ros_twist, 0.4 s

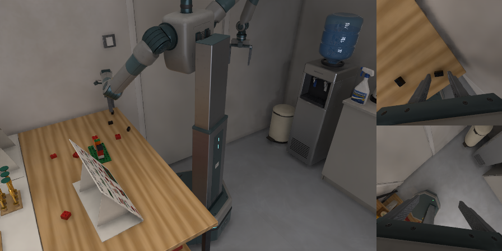R -42 -539 326, 0 0 -100, -95 -31 0, 128. L 636 101 44, 0 0 -100, 59 -81 0, 54. Base. Camera -821 1315 1030, 46 -71 -53, -84 -55 0

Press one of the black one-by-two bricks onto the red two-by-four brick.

right_twist: {linear: {x: 0.000, y: 0.000, z: 0.000}, angular: {x: 0.00, y: 0.00, z: 0.00}}
right_gripper: {position: 0.128}
left_twist: {linear: {x: -0.003, y: 0.001, z: -0.032}, angular: {x: 0.00, y: 0.00, z: 0.00}}
left_gripper: {position: 0.054}
cmd_vel: {linear: {x: 0.000, y: 0.000}, angular: {z: 0.000}}
